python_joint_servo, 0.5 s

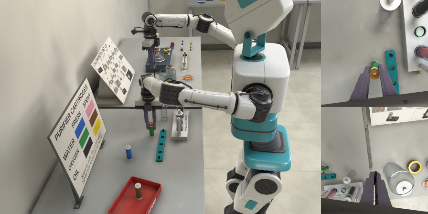R joints 110 30 -96 62 -77 102 -140, 570 -239 254, 0 0 -100, -12 -99 0, 4. L joints 101 9 -115 73 -72 72 -24, 521 38 60, 0 0 -100, -99 -13 0, 23. Torso joints 380. Base. Camera 136 1225 995, 22 -80 -55, -97 -23 -6
right.servo_j([1.922, 0.524, -1.683, 1.084, -1.335, 1.773, -2.452])
right.gripper.move(0.004)
left.servo_j([1.764, 0.162, -2.001, 1.276, -1.260, 1.254, -0.420])
left.gripper.move(0.023)
torso.move(0.380)
base.move(0.000, 0.000, 0.000)

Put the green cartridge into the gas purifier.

right.servo_j([1.920, 0.527, -1.683, 1.087, -1.336, 1.770, -2.452])
right.gripper.move(0.000)
left.servo_j([1.842, 0.123, -1.971, 1.293, -1.201, 1.308, -0.378])
left.gripper.move(0.014)
torso.move(0.381)
